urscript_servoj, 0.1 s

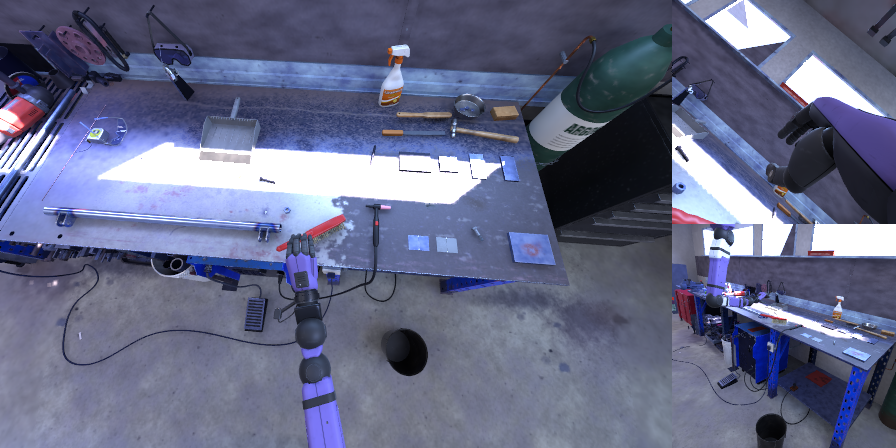R joints -18 -23 110 5 8 -6, 430 129 1116, 84 14 -53, 50 20 84, 38, tips 15 21 122, 21 74 123, 4 74 123, -12 74 120, -27 76 107. Torso joints 498. Base. Head 5 69. Camera 256 4 1755, 36 3 -93, 8 -100 0
servoj([-0.3215, -0.4018, 1.9224, 0.0816, 0.1336, -0.0963])
rq_move(151)
set_thumb([0.015, 0.021, 0.122])
set_index([0.021, 0.074, 0.123])
set_middle([0.004, 0.074, 0.123])
set_ring([-0.012, 0.074, 0.120])
set_little([-0.027, 0.076, 0.107])
set_torso([0.498])
set_base([0.000, 0.000, 0.0000])
set_head([0.0804, 1.2000])

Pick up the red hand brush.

servoj([-0.2616, -0.3906, 1.9300, 0.0049, 0.0735, -0.0843])
rq_move(111)
set_thumb([0.015, 0.011, 0.122])
set_index([0.021, 0.084, 0.123])
set_middle([0.004, 0.085, 0.123])
set_ring([-0.012, 0.085, 0.120])
set_little([-0.027, 0.085, 0.105])
